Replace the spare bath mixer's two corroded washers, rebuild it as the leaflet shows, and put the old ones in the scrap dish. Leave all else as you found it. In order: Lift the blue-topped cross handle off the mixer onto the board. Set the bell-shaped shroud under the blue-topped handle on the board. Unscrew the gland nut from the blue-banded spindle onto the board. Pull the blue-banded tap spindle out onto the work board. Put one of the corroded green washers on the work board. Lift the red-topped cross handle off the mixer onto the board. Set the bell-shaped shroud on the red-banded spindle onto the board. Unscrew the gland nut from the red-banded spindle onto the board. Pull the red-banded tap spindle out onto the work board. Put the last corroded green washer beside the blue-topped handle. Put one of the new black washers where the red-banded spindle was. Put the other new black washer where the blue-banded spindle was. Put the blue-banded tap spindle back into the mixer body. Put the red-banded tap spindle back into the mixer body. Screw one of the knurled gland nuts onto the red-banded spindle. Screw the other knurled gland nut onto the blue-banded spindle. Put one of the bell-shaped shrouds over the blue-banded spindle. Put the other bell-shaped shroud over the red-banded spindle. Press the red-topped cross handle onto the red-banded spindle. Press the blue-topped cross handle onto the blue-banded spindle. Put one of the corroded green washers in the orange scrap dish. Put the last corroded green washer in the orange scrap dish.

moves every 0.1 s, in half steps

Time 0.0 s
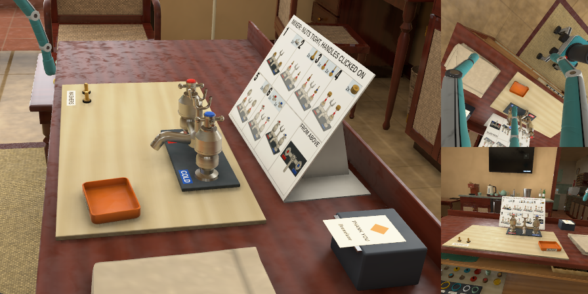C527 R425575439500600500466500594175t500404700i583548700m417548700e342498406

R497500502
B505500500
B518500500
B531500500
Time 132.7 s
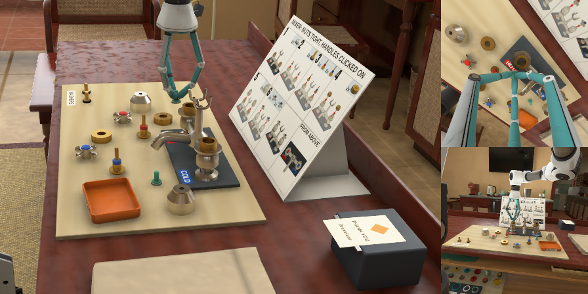C527 R478622555501600500550500413006t500486699i506504698m495503699e426542482

R399542447i497496498m503498498
R401552450
R406560454
R418568460
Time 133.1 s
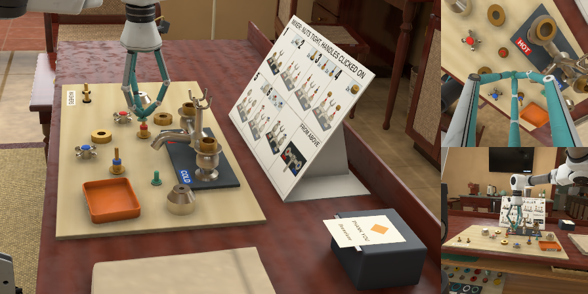C527 R460631545501600500550500413006t500486699i507504698m495504698e419546467

R434570466
R455566478
R474556487
R488540496
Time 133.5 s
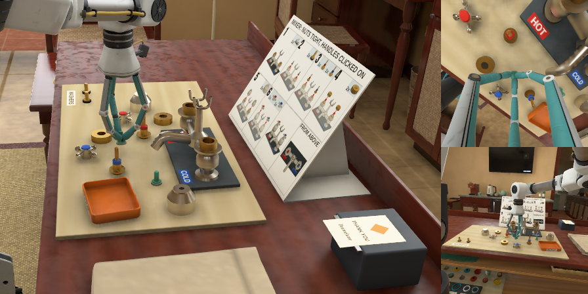C527 R451643540500600500550500413006t500486699i507504698m495504698e415549461

R493528500i498497499m502499499
Rt500501500i499499500m501500500
Rt500499500i501500500m499500500
R498502501t500498500i501501500m499500500
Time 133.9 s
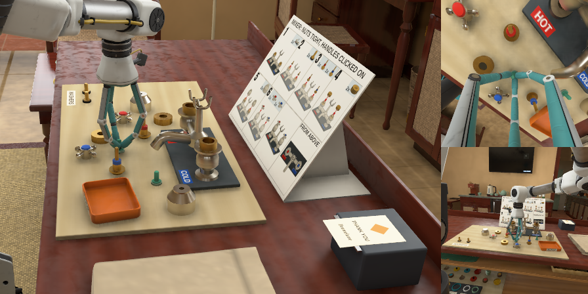C527 R451646540500600500550500413008t500485699i507504699m494504698e414551462

Rt500498500i502501500m498501500
Rt500497500i502501500m497501500
Rt500498500i505503500m494503500
Rt500499500m494503500
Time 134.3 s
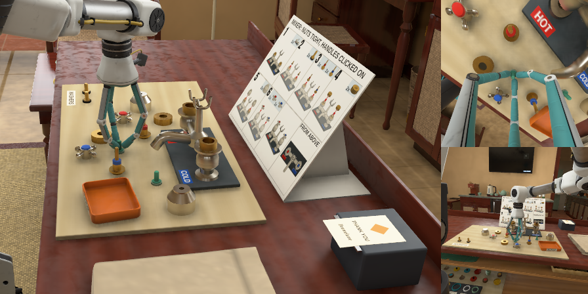C527 R451646540500600500550500413014t500482699i510506699m491505698e414551462

Rt500501500i504502501m495503501
Ri502501501
hold
hold
R498484501
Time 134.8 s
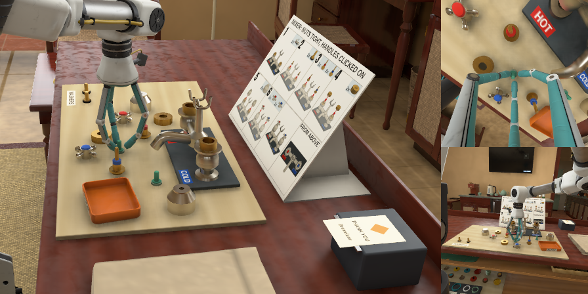C527 R451646540500600500550500413020t500483699i514508699m486508699e414551462

R496468505m499500500
R486456525
R474458550
R459462580
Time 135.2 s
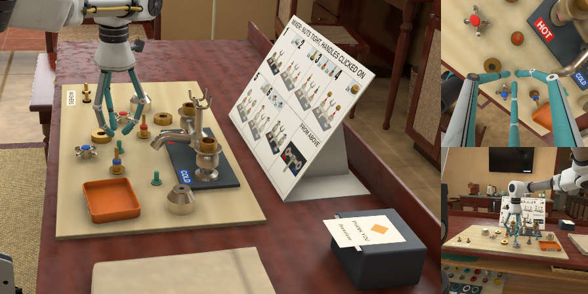C527 R448639545500600500550500413021t500483699i514508699m485508699e416549463

R449470602
R441478615
R439482619
R441486620
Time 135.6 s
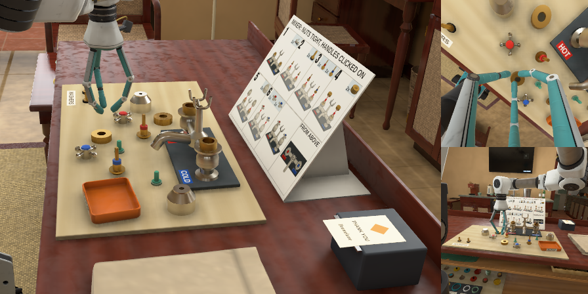C527 R438635565500600500550500413021t500483699i514508699m485508699e420552476

R441490620
R439494619
R439496619e505524604
R441500618e499524606
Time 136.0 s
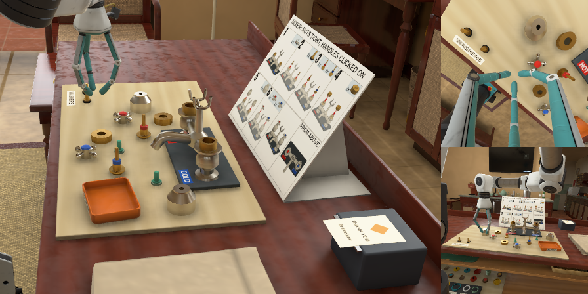C527 R429633584500600500550500413021t500483699i514508699m485508699e423556496

R443504616
R446508604
R455514588
R468518562
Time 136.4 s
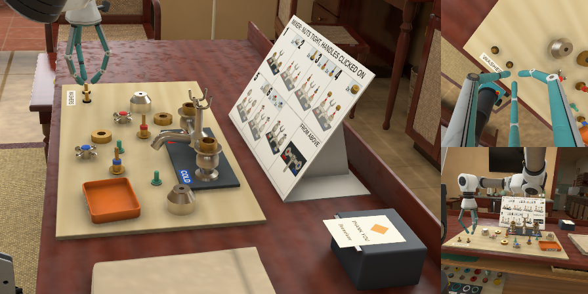C527 R419635604500600499550499413021t500483699i514508699m485508699e421559514

R479520539
hold
hold
R498502501
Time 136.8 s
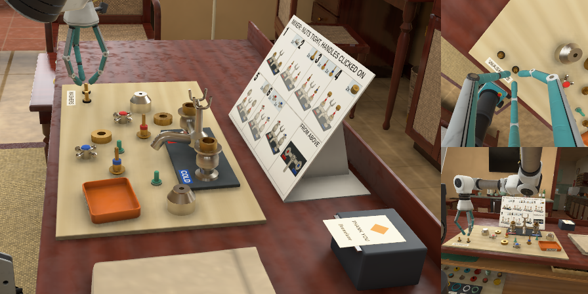C527 R417637608500600500550500413021t500483699i514508699m485508699e420560519

hold
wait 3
R497504500
hold
hold
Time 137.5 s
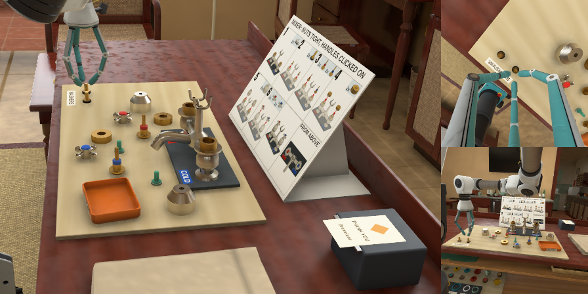C527 R417637608500600500550500413021t500483699i514508699m485508699e420561519

hold
R503522500
R506542501
R504552499
R500546500
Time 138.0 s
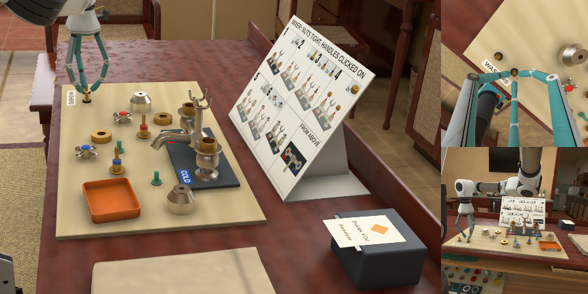C527 R418643608500600500550500413021t500483699i514508699m485508699e418562519

R498528501
hold
hold
Rt500502500i498499500m502499500
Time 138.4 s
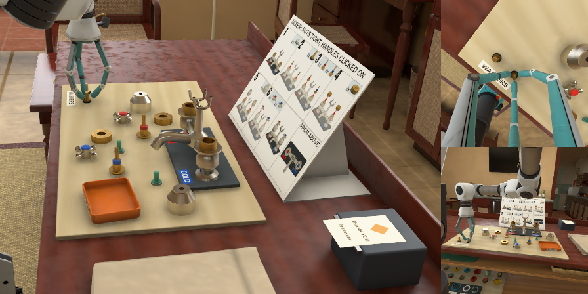C527 R418646608500600500550500413021t500483699i514508699m485508699e418563519

Rt500504500i496498500m504498500
Ri496498500m504498500
Rt500504500i496498500m504498500
Rt500504500i496497500m504498500
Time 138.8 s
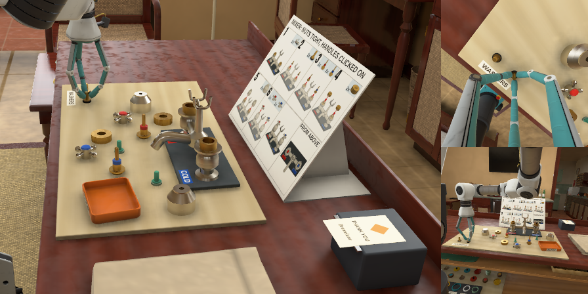C527 R418646608500600500550500413010t500488699i509506700m490506699e418564519

Rt500504500i496497500m504498500
Rt500504500i496497500m504498500
Rt500502499i496498498m504498498
Rt500505498i492496497m507496497
hold
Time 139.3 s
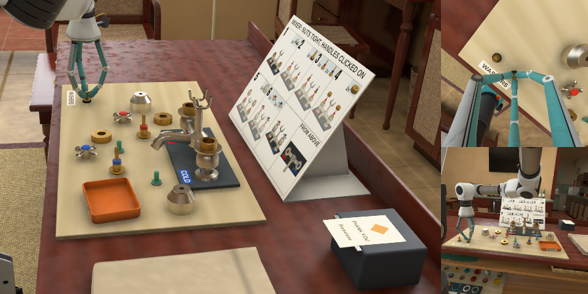C527 R418646608500600500550500413007t500490699i508504700m491505699e418563519

Ri493496497
hold
hold
R497486500
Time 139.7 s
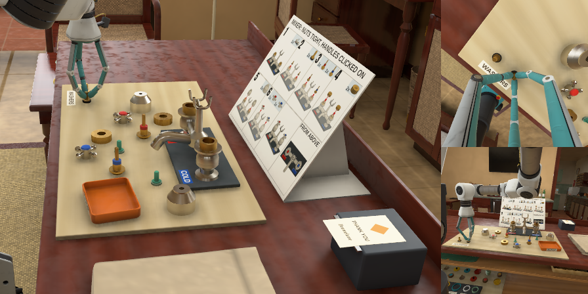C527 R418646608500600500550500413006t500490699i507504699m491505699e418564519

R497468500
R498460501
R498464501
R497478502
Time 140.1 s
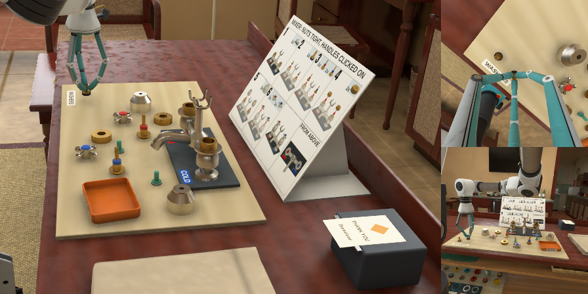C527 R418640607500600500550500413006t500490699i507504699m491505699e419561518

hold
R498498501
R498500501
hold
R500498500
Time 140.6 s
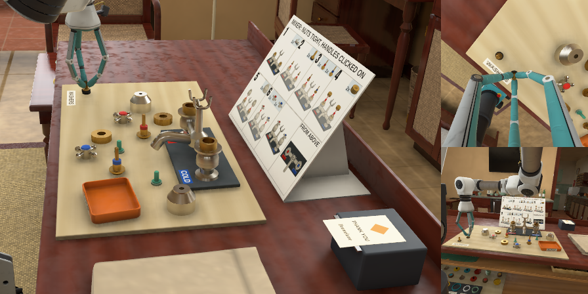C527 R418639608500600500550500413006t500490699i507504699m491505699e420561519

R511486492
R529474479
R556464461
R575460447
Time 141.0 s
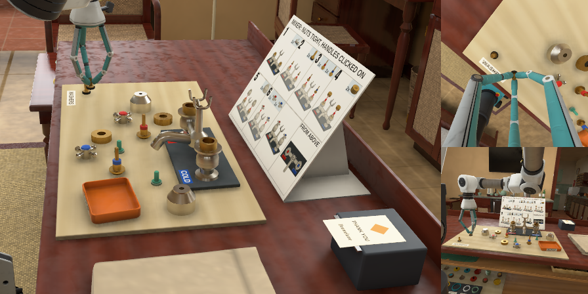C527 R423635604500600500550500413006t500490699i507504699m491505699e422558515

R590460437e517472441
R595462433
R595468433
R598470434
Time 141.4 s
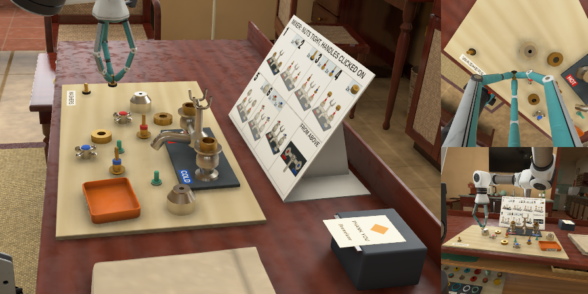C527 R440628592500600500550500413006t500490699i507504699m491505699e425553505

R598472434
R598472434
R596476432
R598476431
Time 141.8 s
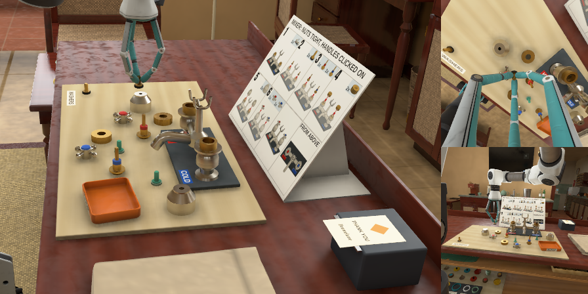C527 R458623580500600500550500413006t500490699i507504699m491505699e427547497

R598480431
R596482432
R596486435
R589492439
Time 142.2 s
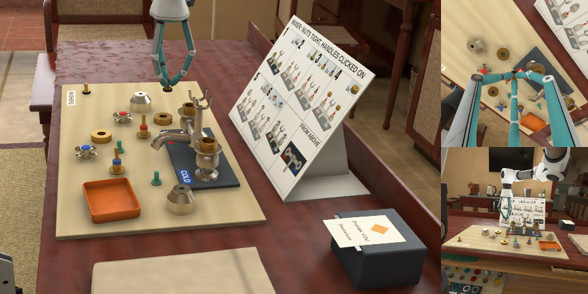C527 R476619568500600500550500413006t500490699i507504699m491505699e428542493

R572502449i494496497m506495497
R554510462
R531518478
R511520492
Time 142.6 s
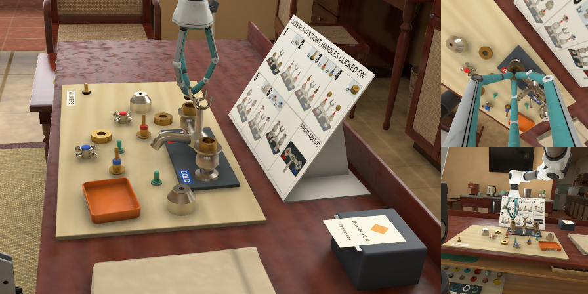C527 R488621560500600500550500413006t500490699i507504699m491504699e429541493

R500516500
hold
hold
hold
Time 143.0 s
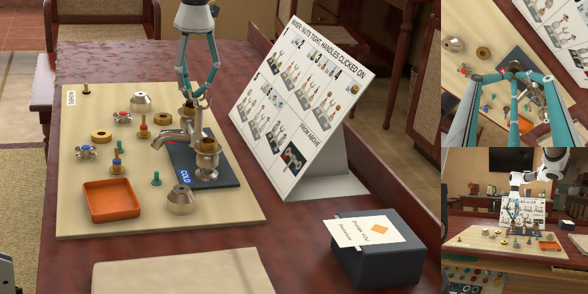C527 R488623560500600500550500413006t500490699i507504699m491504699e428541494

R497502500
R497504500
R497508500
R497510502
R497512502
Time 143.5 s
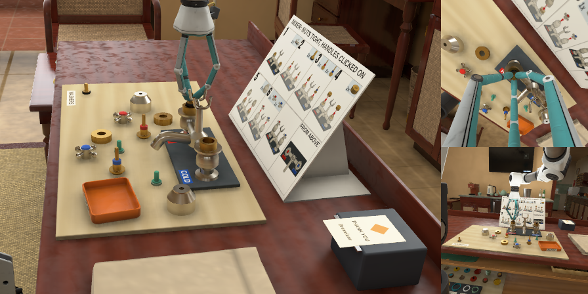C527 R488624560500600500550500413006t500490699i507504699m491504699e428542494

R497510502
hold
R498504501i495496498m506497498
hold
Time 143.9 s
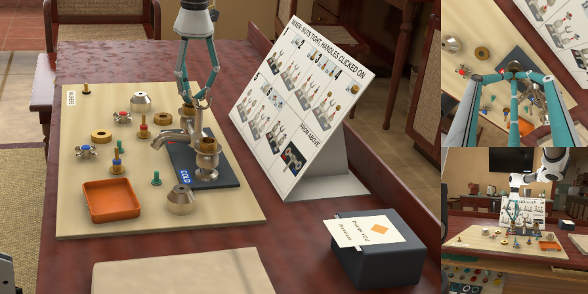C527 R488625560500600500550500413006t500490699i507504699m491504699e428542494

hold
hold
R497508500
R497516500t500504498i496497498m505497498
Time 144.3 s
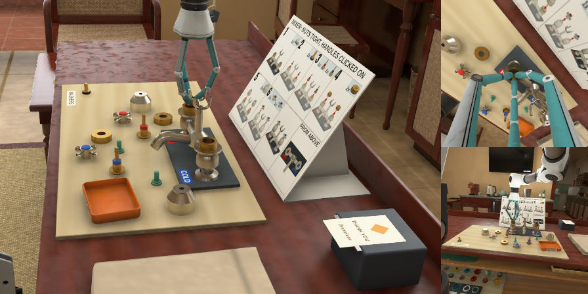C527 R488626560500600500550500413006t500490699i508504699m491505699e428543494

R497516500t500501500i499499500m502499500
Rt500499500i501500500m499500500
Rt500499500i501501500m499501500
Rt500498500i502501500m498501500
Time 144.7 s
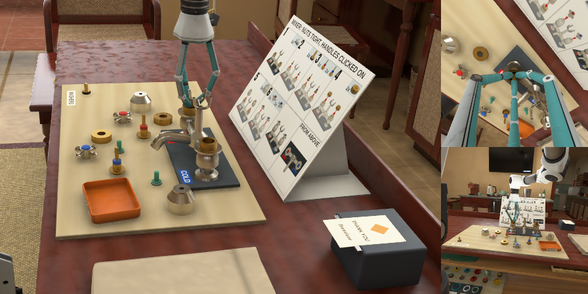C527 R488627560500600500550500413008t500489699i508504699m490505699e428543494

R497502502t500497500i503502500m498501500
Rt500494500i507504500m495503500
Rt500492500i508505500m494504500
Rt500493501i508505501m494504500
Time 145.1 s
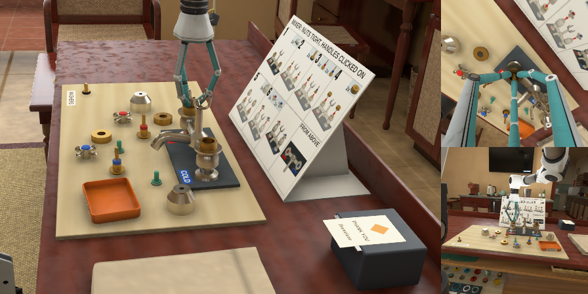C527 R488627560500600500550500413017t500484699i513507699m488507699e428543495

Rt500495501i505503501m495504501
Rt500501501i501501501
Ri498499500m496503502
Rt500503500
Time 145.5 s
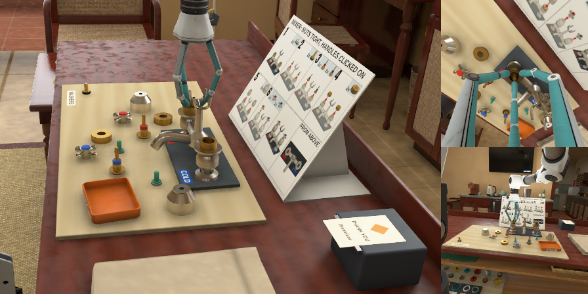C527 R488627560500600500550500413023t500482700i516509700m485509699e428543495

Rt500504499i495497499m502499500
Rt500506498i492496497m507496498
Rt500500499i499500500m500500501
R497500500t500499500i501500500
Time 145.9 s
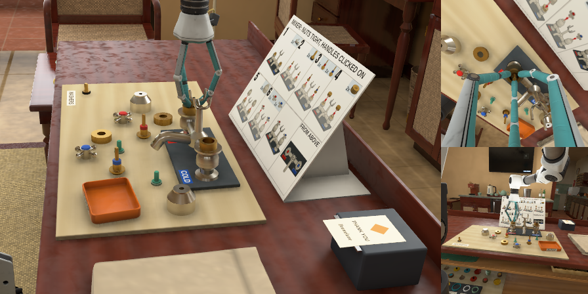C527 R488627560500600500550500413018t500483699i514508699m489507698e428543495

R497484500
R494466502500502500500
R477460519500516500500
R456468538500530500500t500501500
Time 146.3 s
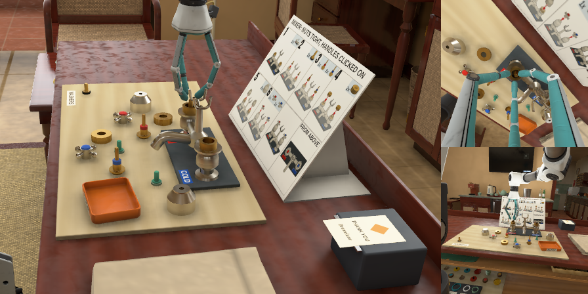C527 R486622562500600500545500411022t500482699i515508699m485509700e428542493

R431484561500540500500
R414496576500544500500e495522518
R402504584500544500500e493530525
R398508584500544500500
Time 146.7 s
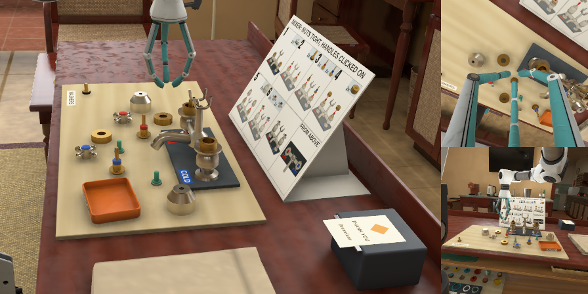C527 R474621573500600500523500403021t500483699i515508699m485509700e428545496

R398512584500546500500
R400514583500546500500
R399518586501546502500
R401518585501544502500
